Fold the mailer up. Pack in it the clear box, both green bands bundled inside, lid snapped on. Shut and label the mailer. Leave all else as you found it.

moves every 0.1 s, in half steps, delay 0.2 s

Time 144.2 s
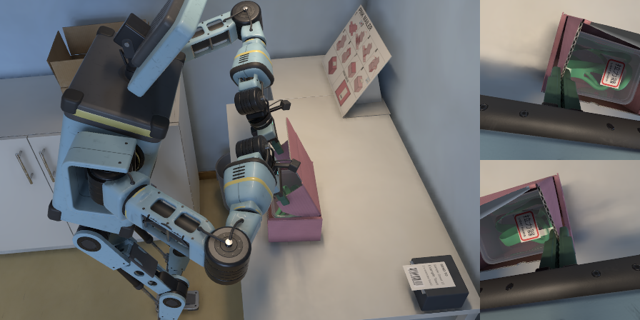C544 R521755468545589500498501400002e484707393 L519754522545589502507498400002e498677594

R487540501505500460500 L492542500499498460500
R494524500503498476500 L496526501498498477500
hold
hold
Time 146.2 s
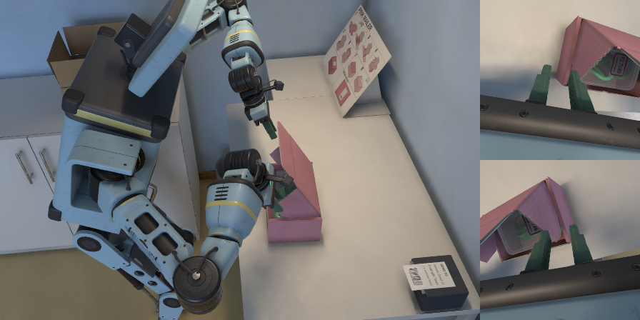C544 R517743458537590523483531406035e470709377 L516746537537592488500487401034e487674614

R508448473577536557500 L537572502481506530540
R513444498577534557500 L535586485482506532540
R518438526577534557500 L534584483483506530500e534550470
R522438548577534557500 L522558488488504519500e523534477
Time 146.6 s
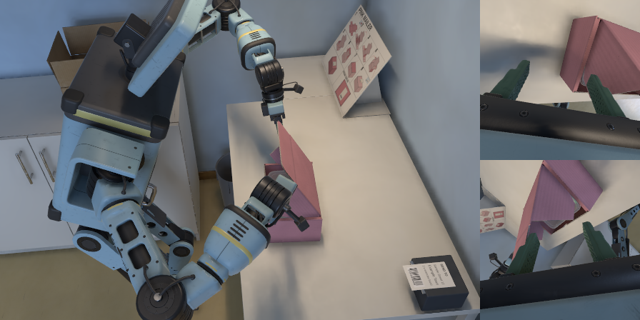C544 R518733451514574565441559445064e455709366 L523757541513595473501472404091e481683623

R524442553575534557500 L509524496e509514490
R517462536551522540500
R504484516522508517500
L498500499500500500500
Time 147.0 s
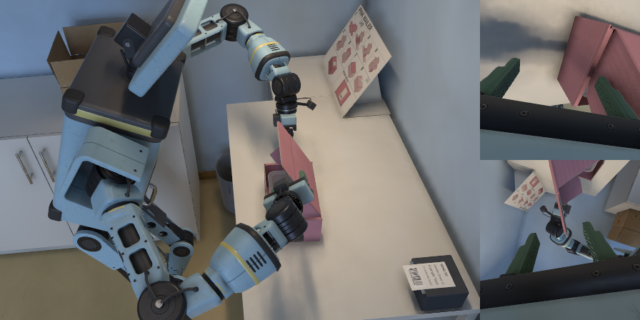C544 R524720460512535593411545494064e453715367 L527767539501594466503466406110e486690619

L500500500
hold
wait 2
R499502502
hold
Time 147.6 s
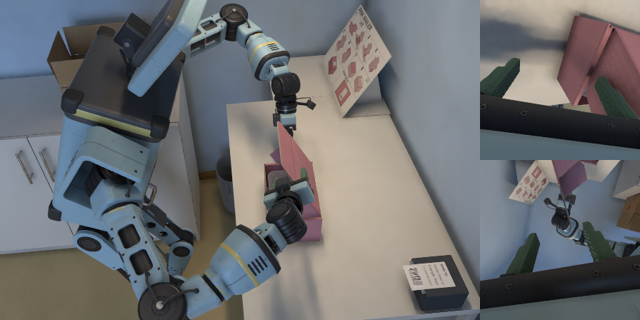C544 R524719461512531594409542498064e453717368 L526767539501594466503466406110e485690619

hold
hold
R491516533500500492480 L500520500
R484532562500500485466 L500538500
R490530564501500490500 L500546500
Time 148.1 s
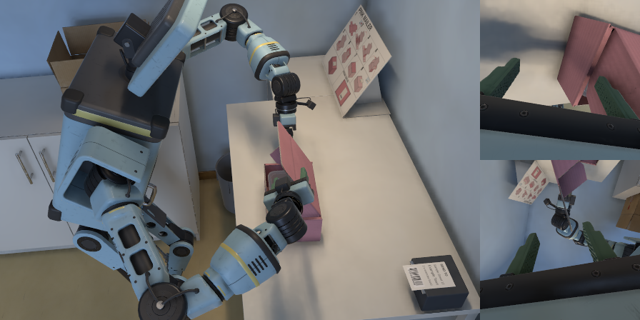C544 R524719461512531594409542498064e453717368 L526767539501594466503466406110e485690619

R501516548 L501540498
R503508526 L500526500
hold
hold
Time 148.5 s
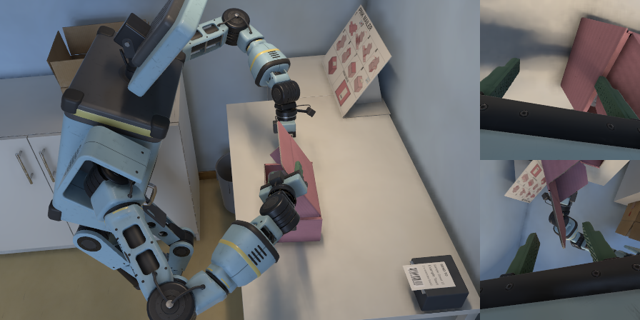C544 R522725473514530594412548498057e456721371 L526775539501594465502465406110e486694618

R501500498500500500470
hold
R502500501
hold
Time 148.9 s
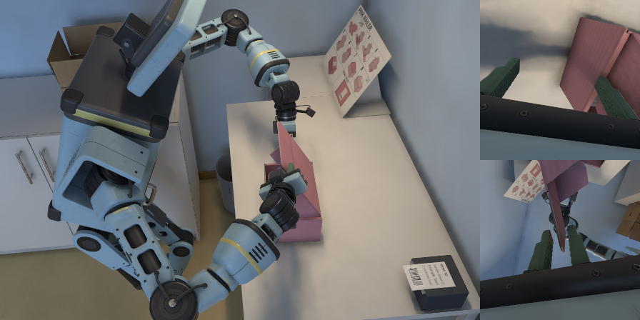C544 R522725474514530594412548498016e457721372 L526775539501593463502463407110e486695618

hold
hold
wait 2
R485512500499498483500
R467524499500498463500
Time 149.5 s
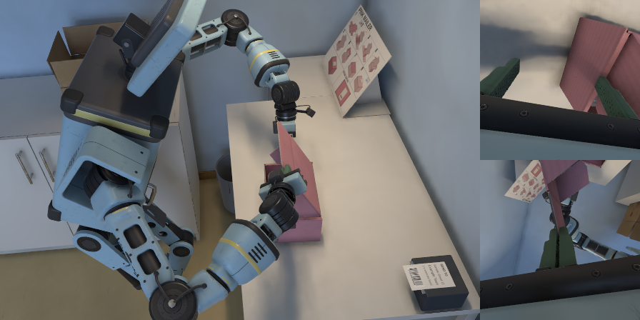C544 R522725474515529594413549499002e457721371 L526775539501593463502463407110e486695618

R451540498501500444500e436520476
R444552499501500430500
R451556498501500425500
R461554497500500427500
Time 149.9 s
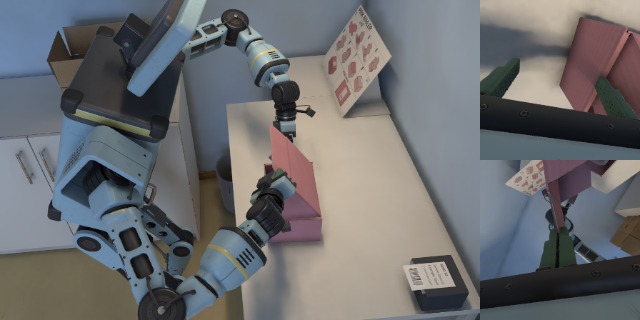C544 R515730474522524595427568499002e449724368 L526775539501593463502463407110e486695618

R469554499501500430500
R477550500502500428500
R487546501501500423500e424614576
R498540499501500423500e436612594
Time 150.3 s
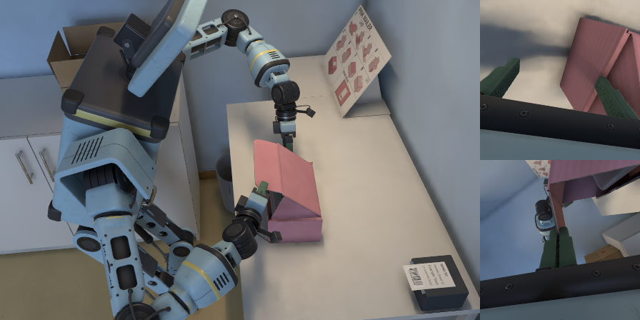C544 R505743473531508595477597499002e428742372 L526775539501593463502463407110e486695618

R515524500503502426500e465592594
R529506500501502430500e499566585 Le509492490
R539494501501502438500e521546571
R539490501502502449500e532532557
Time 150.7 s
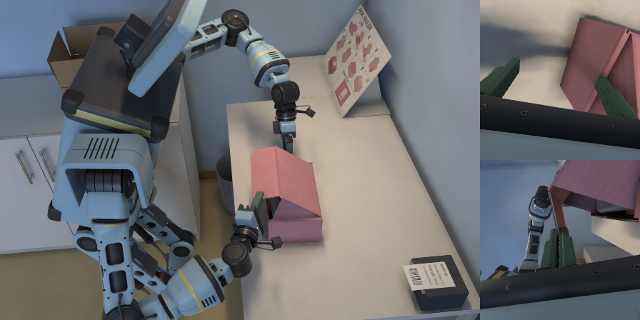C544 R504749473530492595525597501002e419758386 L526775539501593463502463407110e486695618

R533490501503502461500e530522542
R525492501504502472500e523516529
R513496499502502484500e512510518
R504494499502502501500
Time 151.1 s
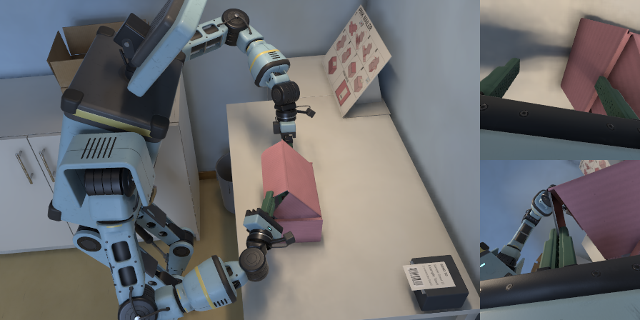C544 R512748473524481595559581501002e425765398 L526775539501593463502463407110e486694618

R498478501502502536500
R494464500502500567500
R494462500500498579500
R498462501500498579500e537414407
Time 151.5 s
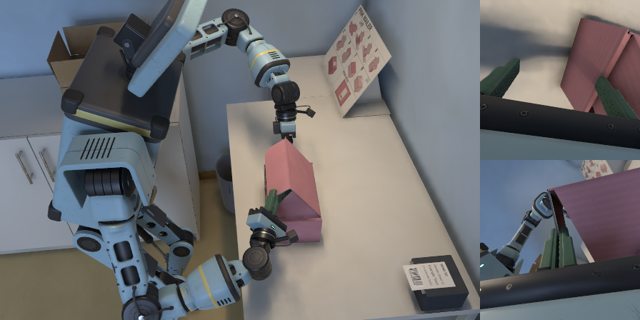C544 R514746474527482595554584500002e427764396 L527775539501593463502463407110e486694618

R501464502499498575524
R502476501500498550500
hold
hold
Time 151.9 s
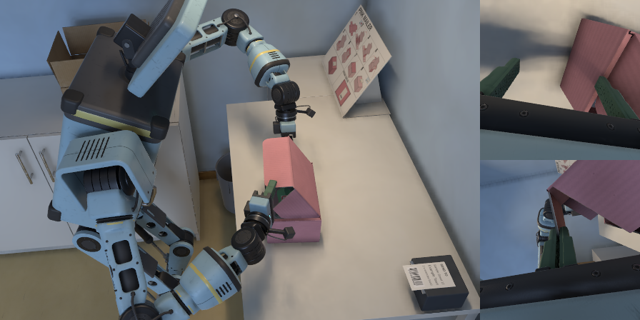C544 R513738474533501594500600500009e433747377 L527775539501593463503463407110e486695618

R499500496
R488500463500498500500
R477498429
R480498440
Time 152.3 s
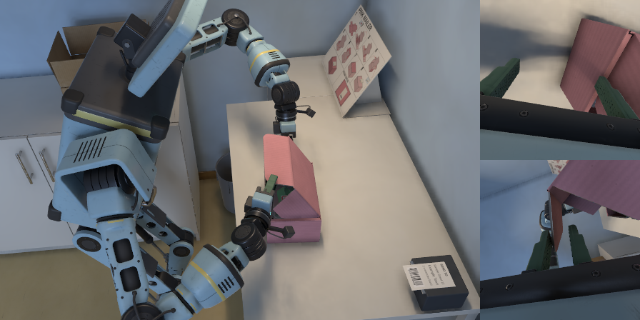C544 R513736473532503595491600500026e434744375 L527775539501593463503463407110e486695618

hold
hold
hold
hold
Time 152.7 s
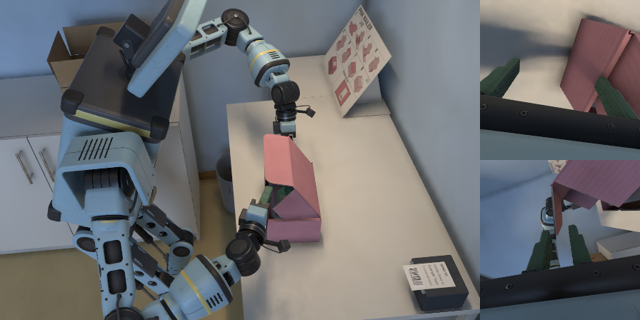C544 R509736462532503595491600500026e426741371 L527775539501593463503463407110e486695618

hold
R502502499
R504502499
hold
hold
